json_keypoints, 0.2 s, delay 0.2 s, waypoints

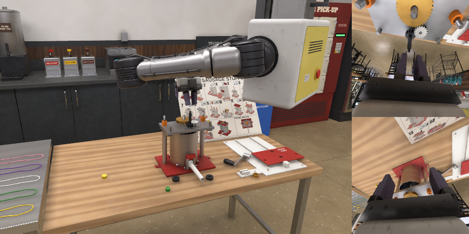R 498 -50 290, 0 0 -100, -69 -73 0, 82. L 332 122 317, -30 17 -94, -50 -87 0, 19. Base. Camera -345 999 631, 62 -71 -33, -75 -66 1
{"right": {"points": [497.8, -50.0, 409.8, 532.8, -12.5, 290.0, 463.2, -86.5, 289.6]}, "left": {"points": [367.9, 101.4, 429.8, 322.3, 105.0, 317.1, 341.6, 138.7, 317.1]}, "base": [0.0, 0.0, 0.000]}

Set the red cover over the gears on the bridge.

{"right": {"points": [498.8, -51.6, 410.2, 533.6, -13.0, 290.7, 464.5, -87.5, 289.8]}, "left": {"points": [368.4, 101.3, 430.2, 323.2, 104.3, 317.3, 342.4, 138.0, 317.2]}, "base": [0.1, -0.1, -0.111]}
